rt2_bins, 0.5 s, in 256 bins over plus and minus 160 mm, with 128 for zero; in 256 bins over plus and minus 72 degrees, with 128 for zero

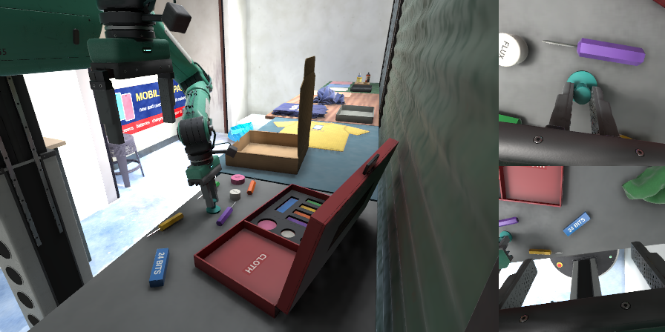R 419 -67 336, 0 0 -100, 0 -100 0, 110. L 369 207 35, 18 1 -98, 1 -100 -1, 19. Base. Camera 723 -402 448, -33 85 -40, 93 36 -1

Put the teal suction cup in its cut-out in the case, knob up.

0 128 128 128 128 128 128 0 131 127 157 128 128 128 218 128 128 128
